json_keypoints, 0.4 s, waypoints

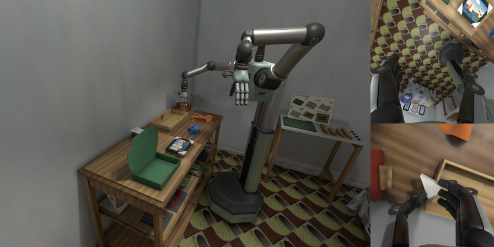R 527 -527 136, 1 -6 -100, 12 99 -6, 22, tips 0 -21 145, 23 21 147, 0 19 147, -23 18 146. L 365 444 524, 0 0 -100, 0 -100 0, 126, tips 0 76 145, 23 -74 147, 0 -74 147, -23 -74 147. Base. Camera 752 1331 798, -13 -89 -43, -99 11 6
{"right": {"points": [526.8, -520.2, 256.0, 524.9, -547.9, 137.4, 530.0, -506.6, 135.0], "thumb": [0.0, -20.7, 144.6], "index": [23.0, 20.9, 146.9], "middle": [0.0, 18.8, 146.9], "ring": [-23.0, 17.6, 146.0]}, "left": {"points": [365.7, 444.4, 643.7, 365.4, 371.4, 523.7, 365.4, 517.5, 523.7], "thumb": [0.0, 75.7, 144.9], "index": [23.0, -74.1, 146.5], "middle": [0.0, -74.1, 146.5], "ring": [-23.0, -74.1, 146.5]}, "base": [0.0, 0.0, 0.000]}

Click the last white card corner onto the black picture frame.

{"right": {"points": [529.7, -369.4, 258.0, 518.0, -391.8, 139.1, 537.0, -358.5, 137.2], "thumb": [0.0, -18.9, 143.8], "index": [23.0, 19.9, 146.6], "middle": [0.0, 16.5, 147.0], "ring": [-23.0, 17.7, 146.0]}, "left": {"points": [366.6, 445.3, 642.8, 366.4, 372.2, 522.9, 366.4, 518.3, 522.8]}, "base": [0.0, 0.5, -0.001]}
